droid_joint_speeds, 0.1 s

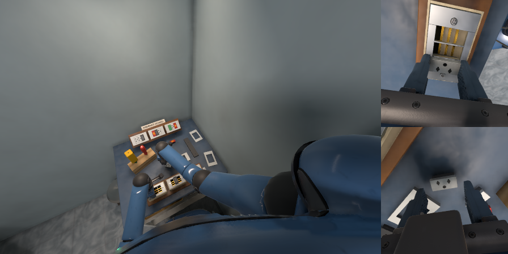R joints -30 25 57 0 -82 -124, 510 32 55, 0 0 -100, 43 90 0, 62. L joints -13 -13 105 0 -92 113, 349 154 66, 0 0 -100, -99 -17 0, 46. Torso joints 831. Base. Camera 104 -21 931, 60 -18 -78, -28 -96 0

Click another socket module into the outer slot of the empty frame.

[0.00, 0.09, -0.36, 0.00, 0.27, 0.00, 0.34, 0.00, 0.00, 0.00, 0.00, 0.00, 0.00, 0.61, 0.001, 0.000, 0.000, 0.00]
